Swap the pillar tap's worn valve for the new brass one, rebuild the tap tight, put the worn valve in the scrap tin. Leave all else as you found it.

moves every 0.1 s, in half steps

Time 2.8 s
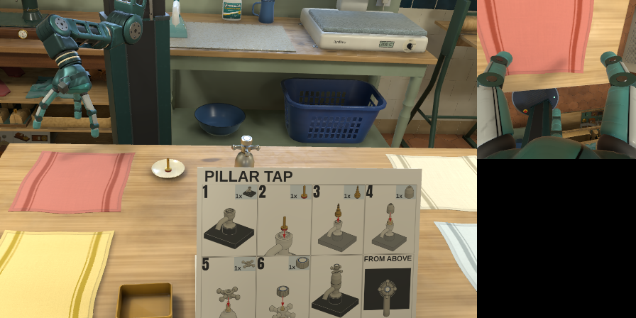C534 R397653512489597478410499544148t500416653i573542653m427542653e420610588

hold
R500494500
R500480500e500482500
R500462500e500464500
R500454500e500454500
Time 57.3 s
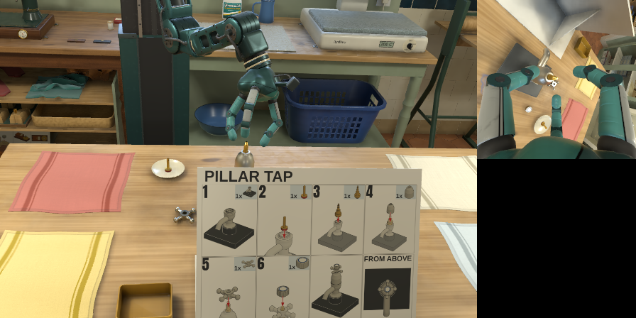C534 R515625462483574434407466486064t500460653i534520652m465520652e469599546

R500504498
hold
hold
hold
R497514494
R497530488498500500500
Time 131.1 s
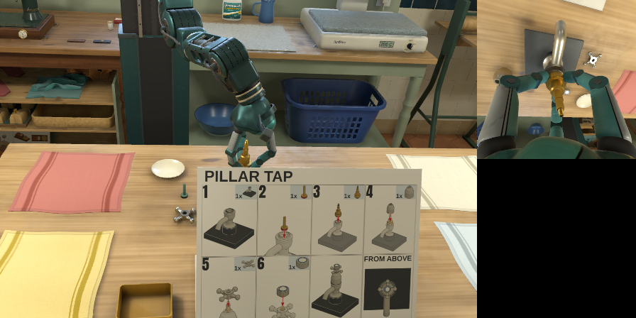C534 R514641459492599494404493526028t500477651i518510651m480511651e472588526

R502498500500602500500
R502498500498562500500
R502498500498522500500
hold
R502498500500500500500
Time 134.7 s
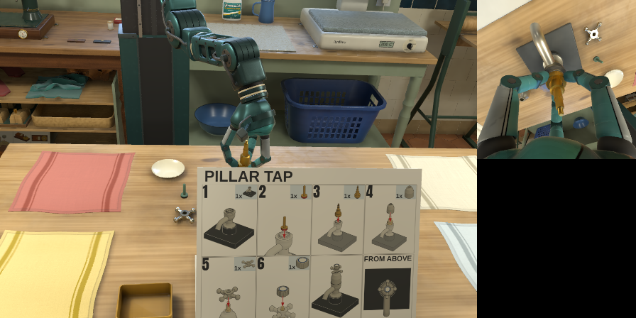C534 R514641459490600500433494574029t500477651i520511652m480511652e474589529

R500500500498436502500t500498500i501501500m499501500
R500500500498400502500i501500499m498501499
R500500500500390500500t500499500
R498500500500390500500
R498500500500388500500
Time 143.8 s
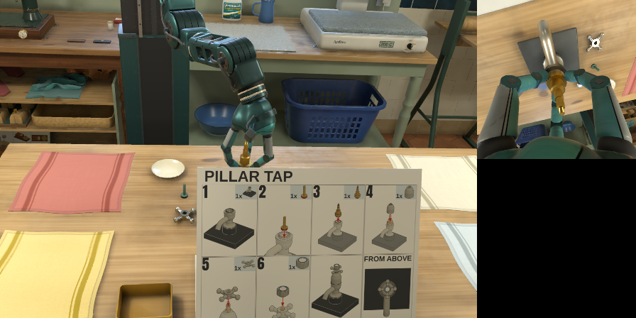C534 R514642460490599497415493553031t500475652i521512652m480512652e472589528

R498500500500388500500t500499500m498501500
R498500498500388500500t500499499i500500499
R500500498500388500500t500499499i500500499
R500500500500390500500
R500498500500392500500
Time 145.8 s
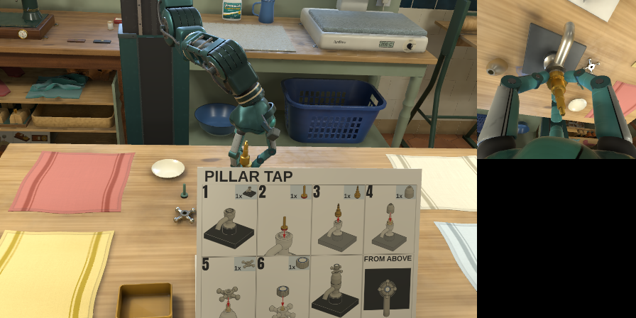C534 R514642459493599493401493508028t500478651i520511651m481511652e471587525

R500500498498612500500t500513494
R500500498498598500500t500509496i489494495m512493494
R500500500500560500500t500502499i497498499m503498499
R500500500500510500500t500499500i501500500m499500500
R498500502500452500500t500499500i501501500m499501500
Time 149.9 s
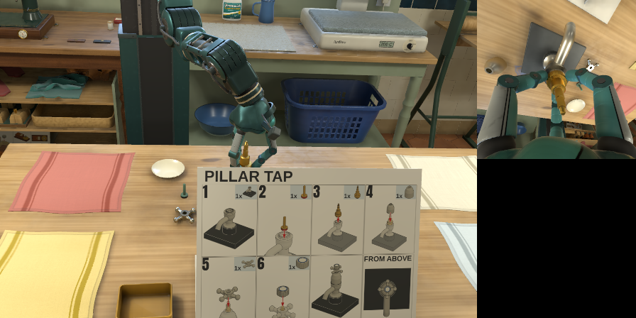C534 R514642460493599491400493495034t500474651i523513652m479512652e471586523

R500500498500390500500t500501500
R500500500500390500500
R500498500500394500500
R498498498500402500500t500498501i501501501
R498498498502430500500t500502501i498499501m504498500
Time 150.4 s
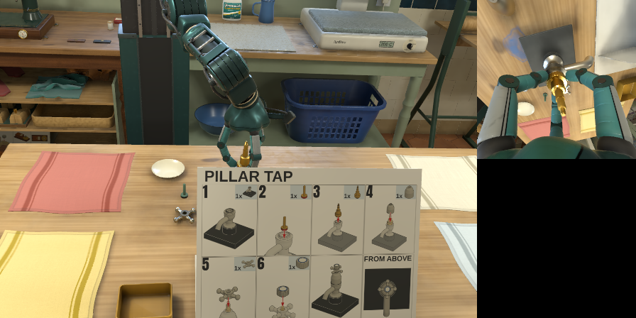C534 R514642459504599489446493416035t500475651i523513652m478513652e475571510

R500498500502466500500
Rt500504500i496498500
Rt500501499i499499499m502499499
R500500500500524502500t500506497i492495496m509495495
R502500500500560502500t500510496i487493494m515492493
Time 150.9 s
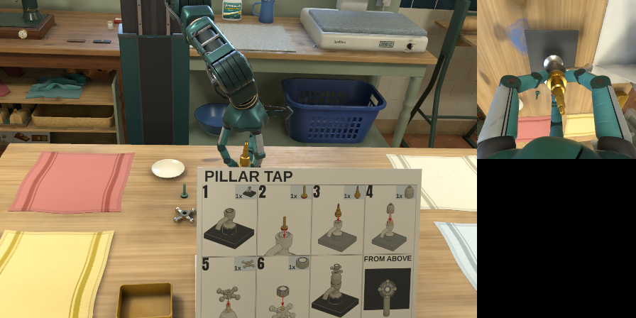C534 R514642459505599491458494409031t500476652i521512652m480512653e477567507

R502502500500588500500
R500500500498604498500t500510496m514492493
R500500500498610498500
R502500500500612500500t500512495i487492493m516491492
R502500500500612500500t500513495i484491492m517490491
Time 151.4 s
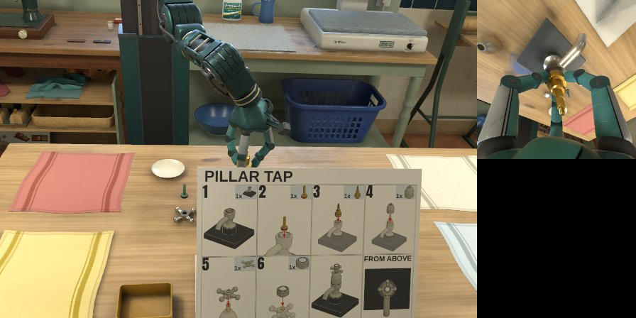C534 R514642459495599491402493480028t500477652i520511651m481511652e471584521

R500500500500612500500t500514494m518489490
R500500500500612498500i484491492
R500500500500612500500
R500500500498594500500
R500500500498554500500
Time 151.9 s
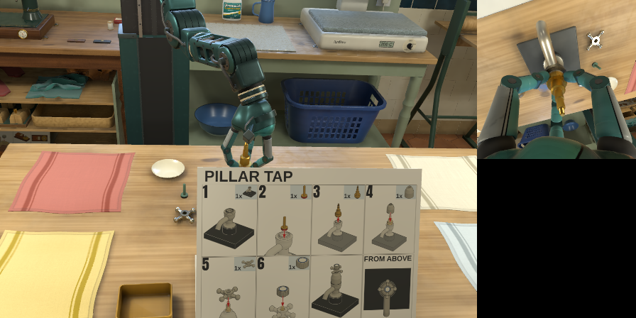C534 R514642459490600499428494569028t500477652i519511651m481511652e473589528

Rt500512495i486492493m517490491
Rt500509497i490494496m513492494
hold
Rt500505498i493497498m508495497
R500500502500502500500t500501499i499499499m502499499
R500500502502488500500t500499500i500500499m499500500
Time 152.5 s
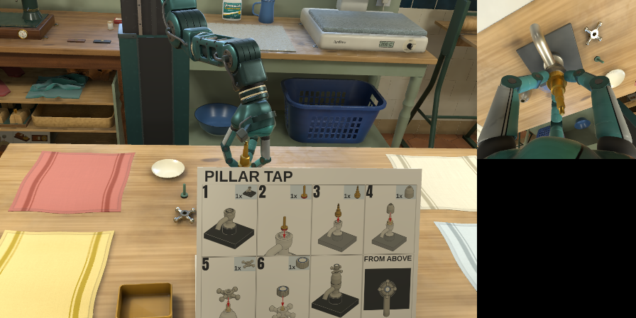C534 R514642459490600499434494575029t500477652i520512652m481511652e474589529

R498500502502448498500t500499500i501501500m499501500
R498500502501412494500t500499500i501501500m498501500
R498500500503396492500t500499500
R498500498505392494500
R500500498505394494500i500500499
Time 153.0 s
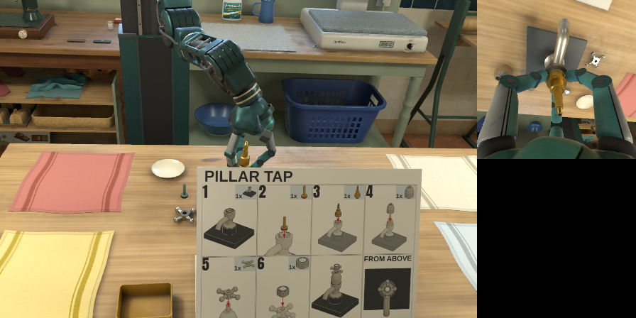C534 R514642460495600496401496513034t500474652i522513652m478512652e470586523

R500500498506398495500t500500499
R500498498506410495500m499501500
R500498498506420497500
R500498500506440499500t500503501i498499501m504498500
R500498500502468500500t500502501
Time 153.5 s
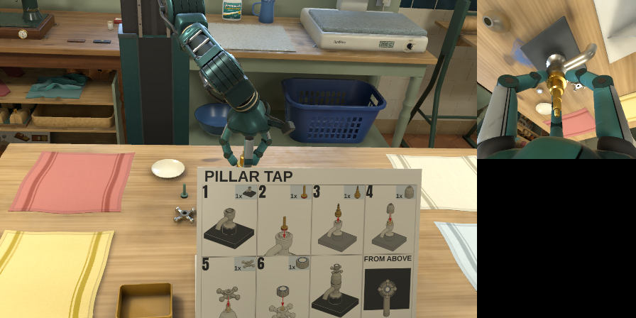C534 R514642459500600499417500444035t500474651i522513651m478513652e474570508

R500500500500490500500t500503501
R498500500500496500500t500500501i497498501m500500499
R500500500500516500500t500503499i496498499m505497498
R500502500500550500500t500510495i487493494m514492493
R498502502502578500500t500512495i487493493m516491493
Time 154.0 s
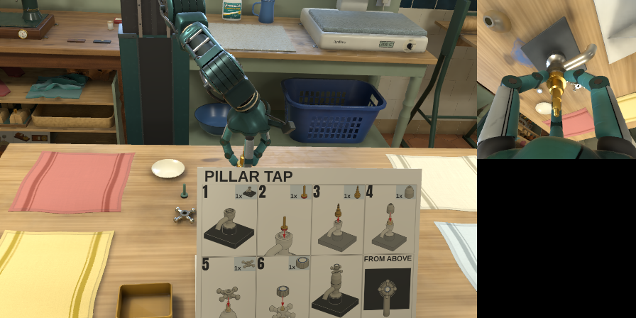C534 R514642459500600499414500449029t500477652i520511652m480512652e473573510

R498500502502588500500t500511495i487492493m516491492
R500500502500592500500t500512495i485491492m518490491
R500500504500592500500t500514493i482490490m520488489
R502498502498576498500t500517492i481489489m520488488
R504500498498542498500t500519491i480489488
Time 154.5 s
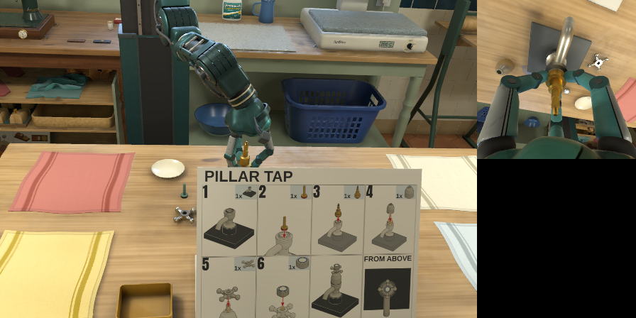C534 R514642460500600500402500521027t500477652i519511652m483510651e469587523

R504500496i479488488m519489489
Rt500517492i478487487
hold
R500498496500504500500t500523488i469482479m527484482
R500500496500510500500t500528484i464479473m532481476
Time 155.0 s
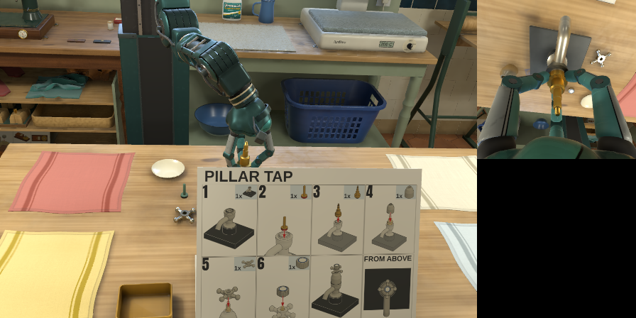C534 R514642460500600500404500527026t500479651i521512652m483510651e469588524

R500500496500524500500t500528483i464478472
R500498496500546500500i463478472
R498498496500566500500i463478472m532482476
R498498496498574500500i464478473
R496500498498562500500
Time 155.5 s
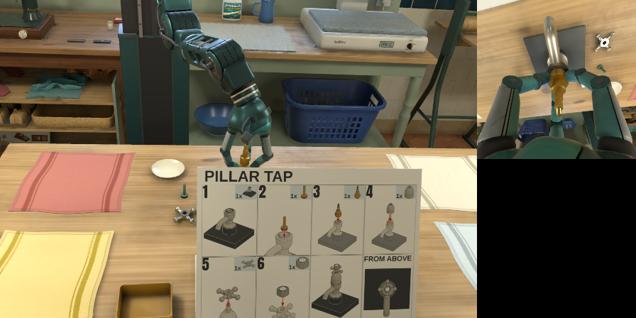C534 R515642460500600500422500562026t500480651i522513652m483510651e470590529

R494500499500536500500
Rt500525485i464478471m536480473
R498500504500506500500t500525486i465479472m537480473
hold
hold
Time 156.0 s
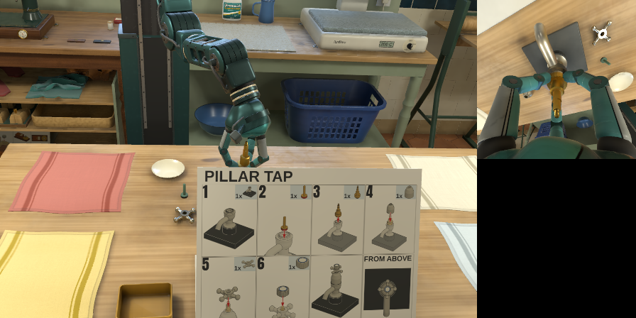C534 R514642459501600500432501573026t500481650i519511652m480512652e470591530

Rt500514493i479488487m523488488
R501500506500502500500t500501499i498499499m503499499
Rt500499500i501500500m499500500
R501502506500504502500t500499500i501501500
Rt500499500i501501500m499501500
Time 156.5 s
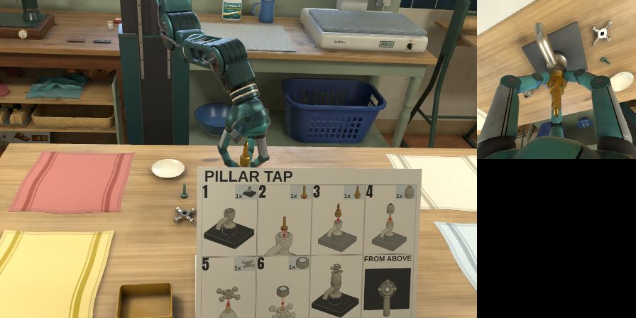C534 R514642459501600499432501574031t500478651i521512652m478512652e470591530

Rt500499500i501501500m498501500
Rt500493500i506503499m494503500
R498498502t500490501i507504500
R498480500t500491501i506503500
R500460500t500496501i502501500
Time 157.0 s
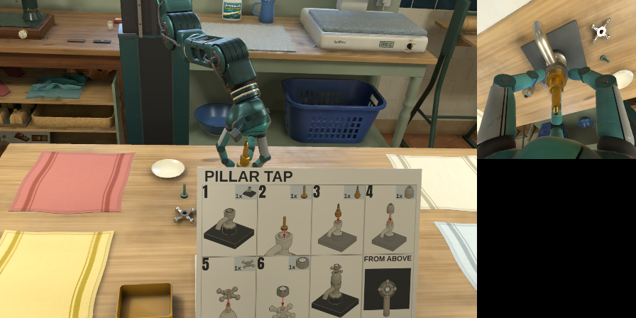C534 R514641460500600500433500574046t500468652i528516652m473515652e470591530

R500442498
R500434500
R500430500
R500428500
R502422502500498500500
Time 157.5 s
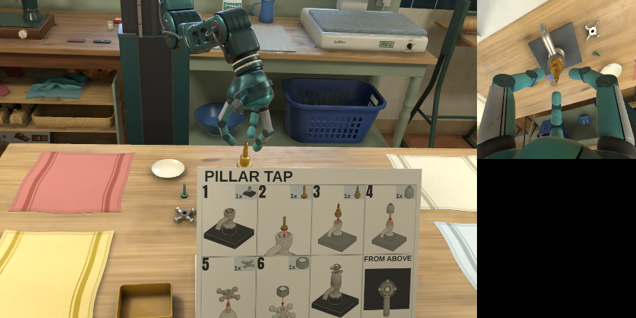C534 R514624460500600499433501574047t500468652i528516652m473516652e472589527

R504416502498496502500
R511426507496490504500
R517444513493482507500t500496500i503502500m496502500
R524476518489474509500t500492500i507504500m492504500
R530504521485470511500
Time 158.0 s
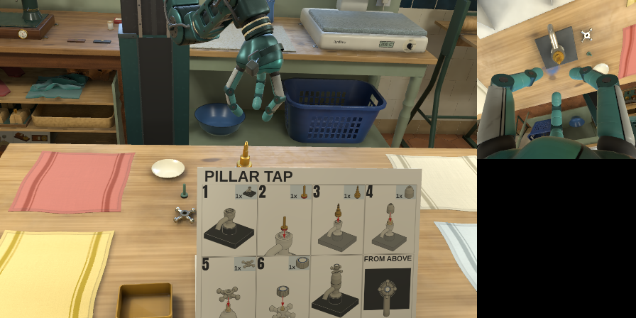C534 R517608462497600493424502565053t500464652i530517652m470517652e476585525

R530530523485468513500
R532542523485466513500
R532550525483466512500
R532550525483466512500
R530550523483466512500
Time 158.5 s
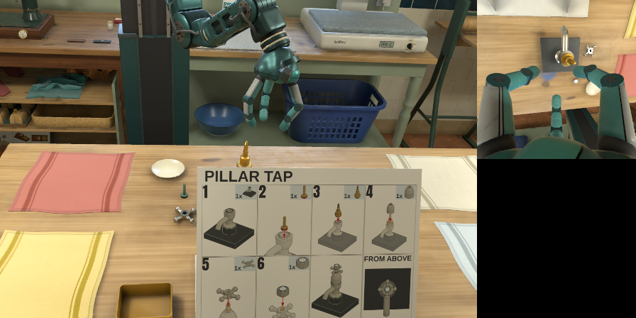C534 R525618467489597477408500540064t500460652i535520652m465520652e478591534

R530550523485466511500
R530552523485466511500
R530550523483466512500
R530550523483466512500
R530550525483466512500
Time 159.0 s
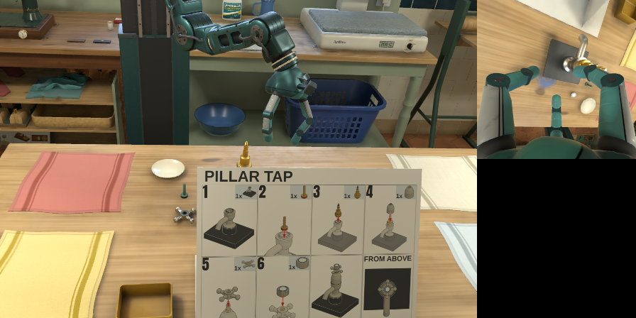C534 R533631473489591459401492511064t500460652i535520652m465520652e477595543

R530550525485466511500
R530550523485466511500
R530550521483466512500
R530550523483466510500
R530550523485466511500
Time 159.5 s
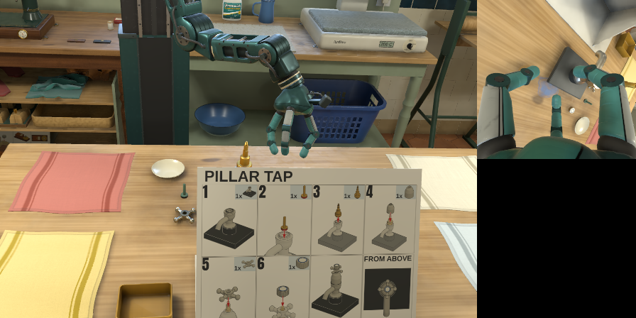C534 R542644478494582444403481482064t500460652i535520652m465520652e477597549

R530550523485466511500
R528548522485468509500
R524544520487472509500
R519534516489478507500
R513522511492484505500
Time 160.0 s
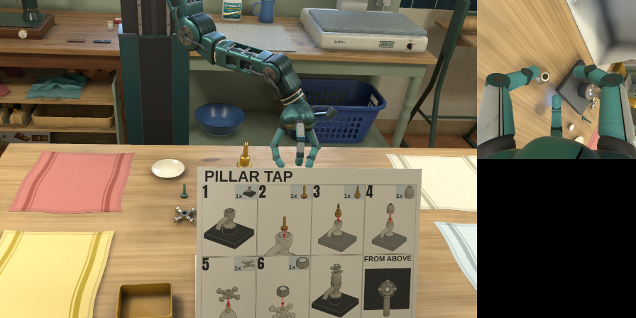C534 R549655483503574433413468462064t500460652i535520652m465520652e478598552

R507514507496490502500
R504506504498494502500
hold
hold
hold
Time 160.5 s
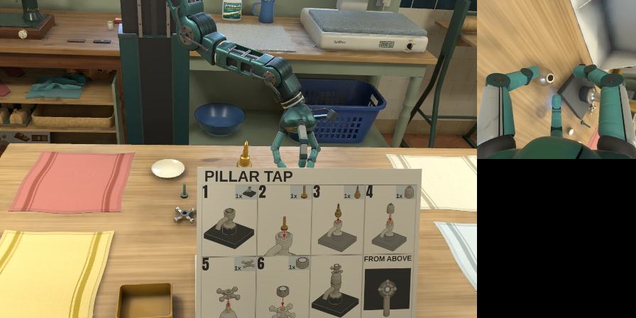C534 R550657484505573432416466458064t500460652i535520652m465520652e478598552

R499514492
R499530486502502500500
R500544482
R502548482
R503540484
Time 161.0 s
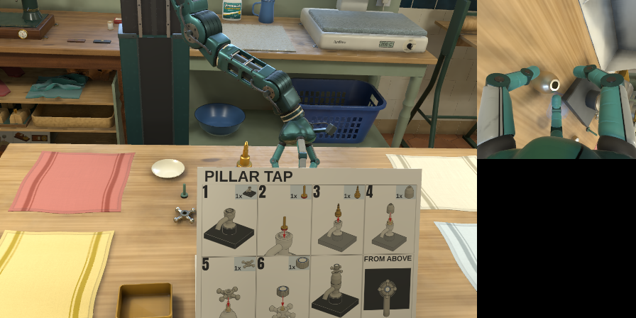C534 R550667480504573432416466458064t500460652i535520652m465520652e482595548

R501528490
R500514496500498500500
Rt500502500i498499500m502499500
Rt500508500i494496500m507496500
Rt500501500i499499500m501499500
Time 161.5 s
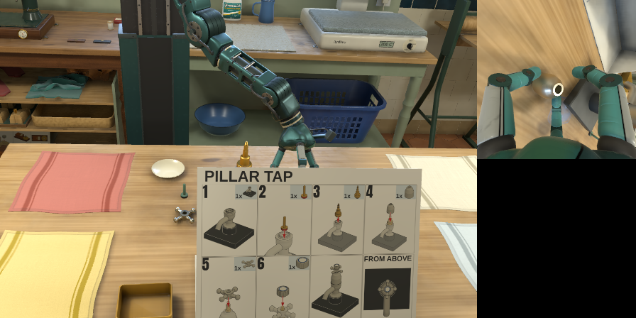C534 R550669479505573432416466458056t500464652i532518652m468518652e484593546

Rt500504499i494497499m506497499
Rt500502500i498499500m502499500
Ri497498500m504498500
Rt500503501i498499501m499501501
Rt500504501i497498501
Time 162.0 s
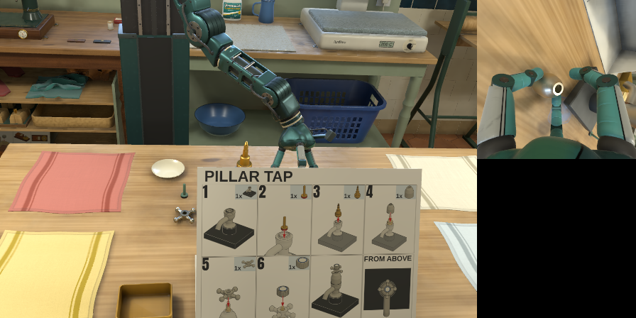C534 R550669479505573432416466458051t500466652i528516652m470517653e484593546

R500500500500502500500t500501500i500500501m501499500
Rt500503498i496498498m507496498
Rt500504498i495497498m509495497
R500496500t500506499i494496498m509495498
R498480498t500506499
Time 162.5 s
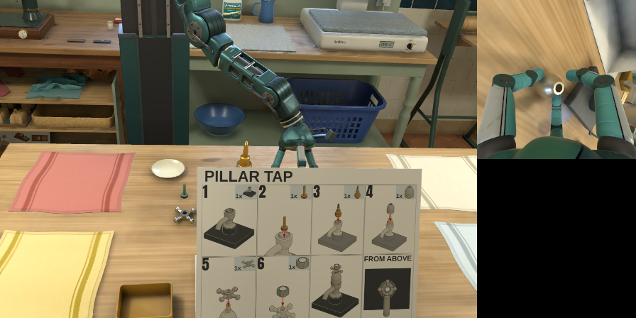C534 R550669479504574432416466458044t500468652i523513651m472516652e484593546

R496460498m507496498
R487434493
R477414486
R466404477
R457402472500502500500
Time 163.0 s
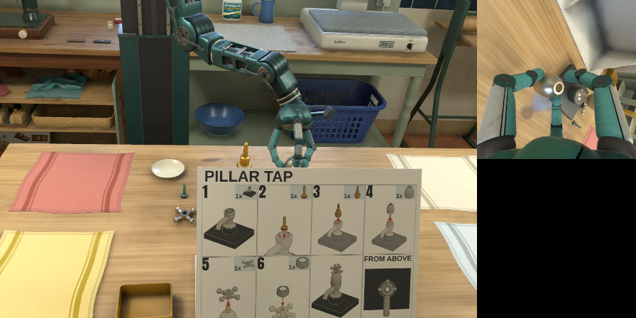C534 R545649476504574432416466458043t500468652i521512650m472516652e477597549

R451404468
R447406465498504500500
R445408463
R442410461
R442410461500502502500m506495498
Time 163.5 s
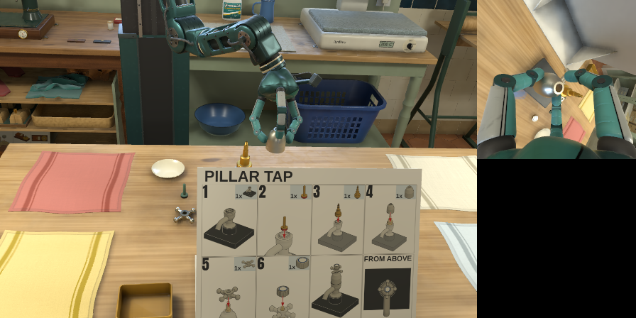C534 R530625467504573432415467460043t500468652i521512650m472516652e471598547

R440414459m506495498
R440422459500504500500m506495498
R442438461m506495498
R451468468m506494498
R464498475500502502500m506494498
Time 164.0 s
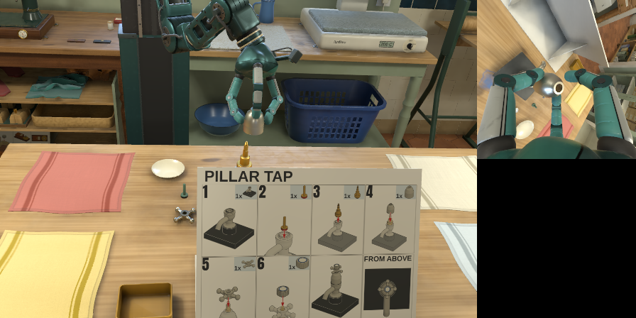C534 R517611459503573432414467461043t500468652i521512650m472516652e469596539

R479518486m506494498
R492524495m506494498
R498520498m506494498
R498512500m506494498
Rm506494498
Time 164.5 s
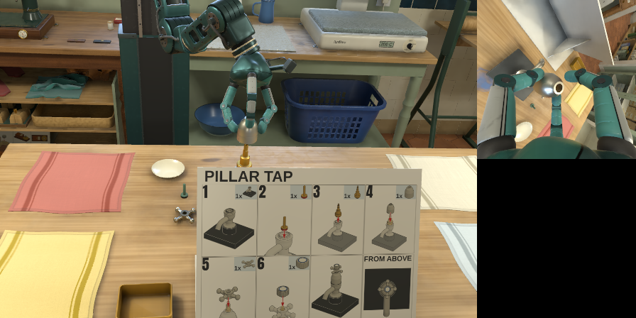C534 R514616457501574432414466461043t500468652i521512650m472516653e467597539

Rm506494498
Rm506493498
Rm506493498
R502502500m506493498
R502514502m505493498
R500528502m505493498
R498542502m505493498
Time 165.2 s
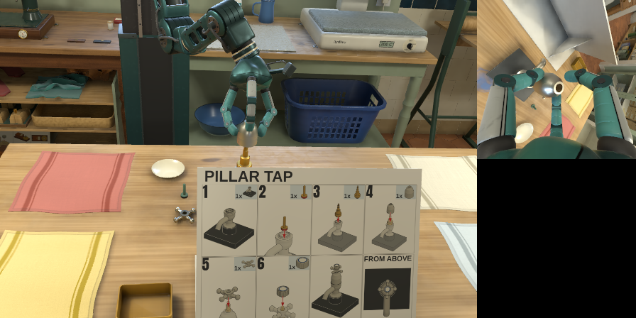C534 R514619457501574432414466462043t500468652i521512650m472516653e467598541

R500548502m505493498
R500552502m505493498
R500552502m505493498
R500550500m505493498
R500546500m505493498
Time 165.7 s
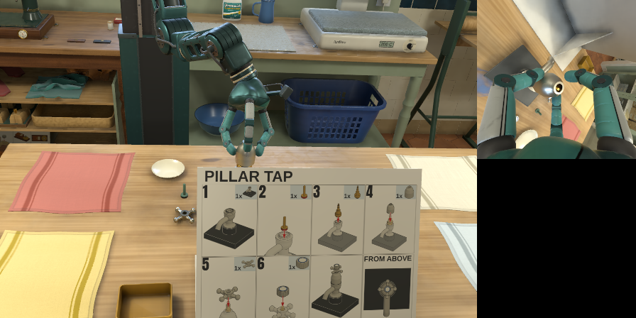C534 R514632457501573432414466462043t500468652i521512650m472516653e465599544

R500536500m505493498
R500524502m505492498
R500516502m505492498
Rm505492498
Rm505492498
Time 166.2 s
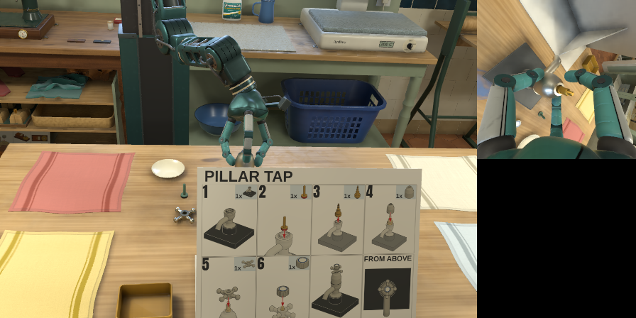C534 R514638458501573432414466462043t500468652i521512650m472516653e464600545

Rm505492498
Rt500504499m504494498
Rt500501500m501498500
R500500500500502500500t500499500m499500500
R500500500500500500500t500499500i501501500m499501500
R500500500500498500500t500498500i502501500m498501500
Rt500498500i503502500m498501500
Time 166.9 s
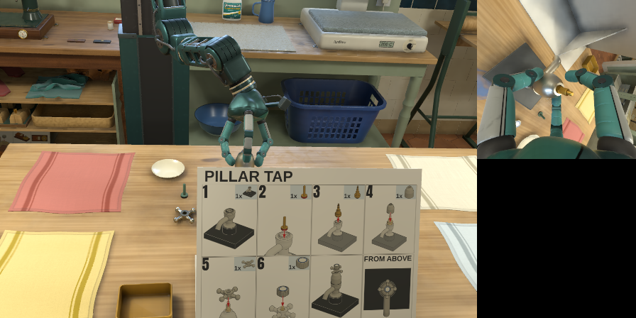C534 R514638457502573432414466461047t500466653i522513650m470518653e464600545

R500496500t500494500i508504501m495503500
R498480504t500494500i510506502
R499462510i510506502
R499446514
R499436516
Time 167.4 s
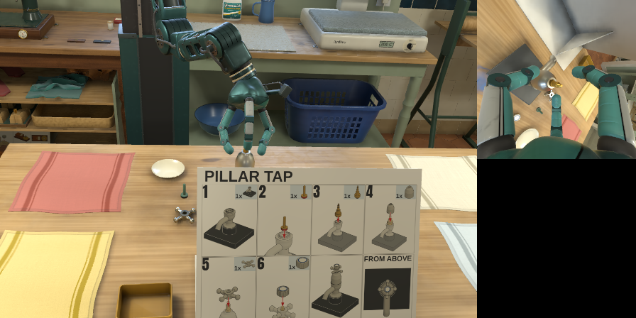C534 R514629460502573432414466461063t500460653i533519653m465520653e464600545

R499430516i502501500
R500426518500502500500
R498414520502504500500
R494402525504504500500
R490402523506508497500
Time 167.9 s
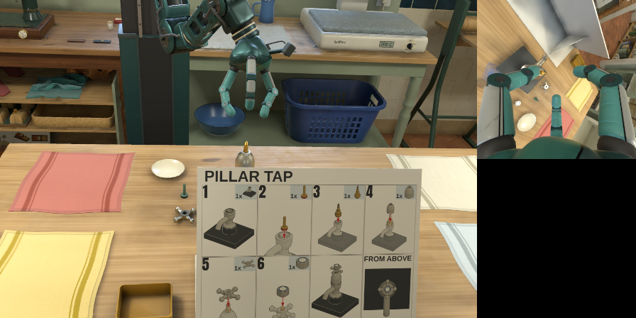C534 R513607465501574433413467462064t500460653i535520653m465520653e467598542

R486416519508514495500t500503500i497499500m503498500
R479444512513520493500t500509500i493496500m508495500
R474478504517524492500t500513500i490494500m511493500
R469516493519528490500t500502499i497498499m503498499
R465546487521530488500t500506498i492496498m508495497
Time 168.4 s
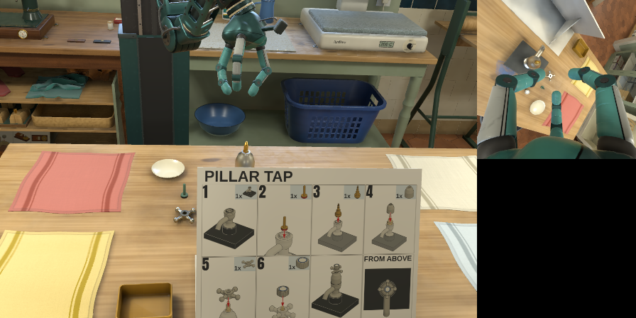C534 R507600467495583444405478477046t500468652i527516652m473515653e470594536

R464564483521532488500t500503500i497498500m503498500
R464570481521532488500t500503500i498499500m503498500
R464574481521532488500t500504499i496497499m505497499
R464574481521532488500t500500501i500500501m501500500
R466572481521532488500t500503499i496498499m504498498
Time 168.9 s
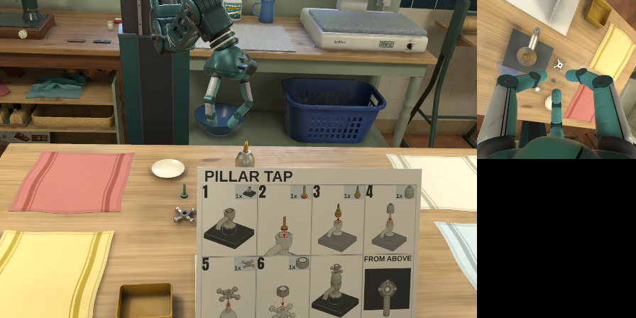C534 R497619463491593464400491503036t500473652i523513652m479512652e463597537

R466572481519532488500t500500501i501500501m498501501
R464574481519530488500
R464574481521530488500t500499501
R464574481521532488500
R464578479519532488500
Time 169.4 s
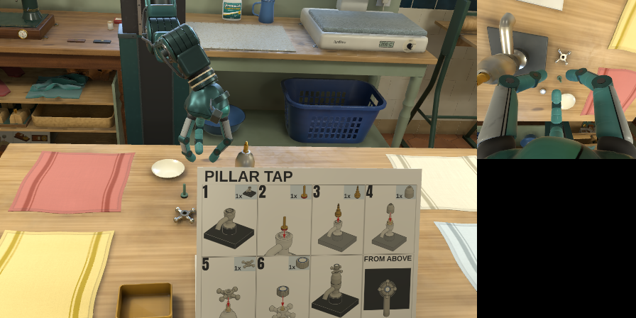C534 R489637459493598483404498527037t500473653i523513652m477513652e458597535

R464588481519530488500
R466596481519530488500
R473598484515524491500
R479594490509518493500
R488576495506510497500
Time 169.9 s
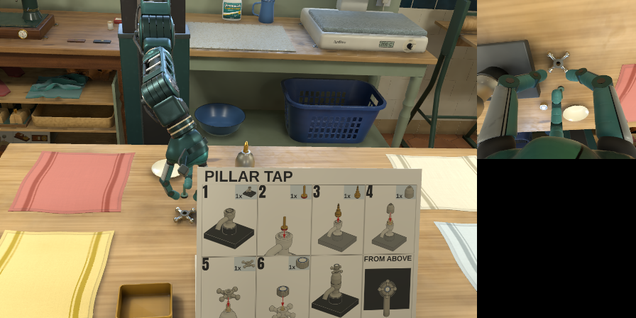C534 R481663455500600500414500550037t500473653i523513652m477513652e455594529

R494554497502504498500
R498530498
R500514500
R502504500
hold
hold
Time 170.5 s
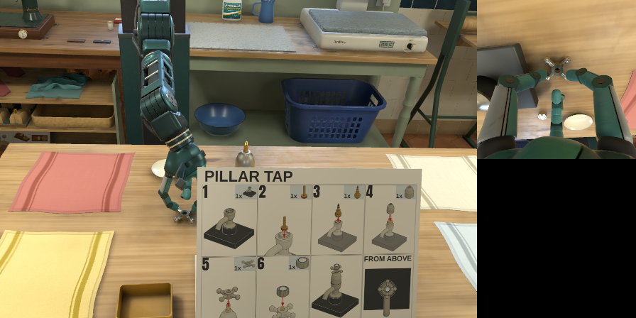C534 R481669455501600500414500551037t500473653i523513652m477513652e455592526

hold
R500512500500502502500
R498524500
R500530500
R500526500
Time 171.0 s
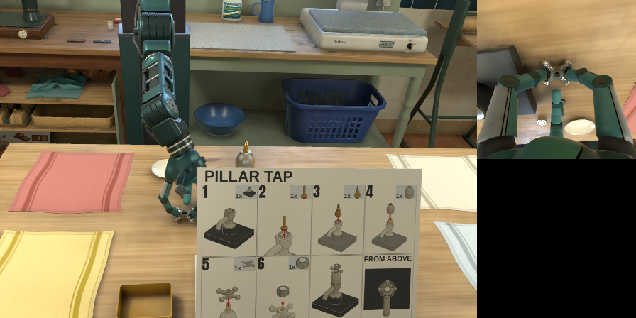C534 R481674455500600500414500552037t500473653i523513652m477513652e455591524

hold
R500504500t500503500i498499500m502499500
Rt500509500i493496500m507496500
Rt500507500i495497500m505497500
Rt500504498i495497498m505497498
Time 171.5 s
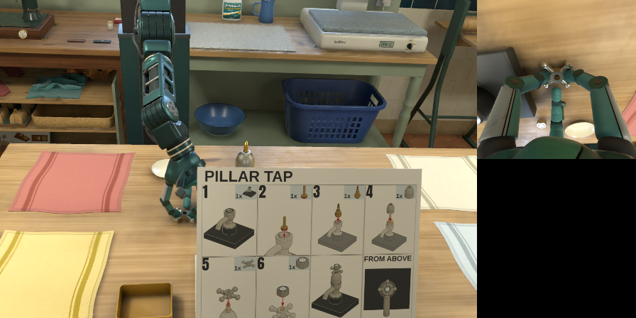C534 R481675455500600500414500552026t500480653i519511653m482510652e455590523

R500500500500498500500t500506497i491495496m508495496
R500500500500500500500t500508496i489494495m510494495
Ri491495496
Rt500508497i491495496
hold
hold
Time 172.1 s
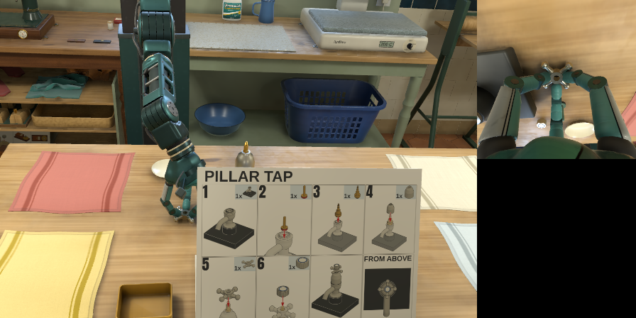C534 R481675455500600500414500552015t500481652i517510651m492505647e455590523

R500480500
R502458500
R504430500500496500500
R508408503500492500500
R518394504500486500500
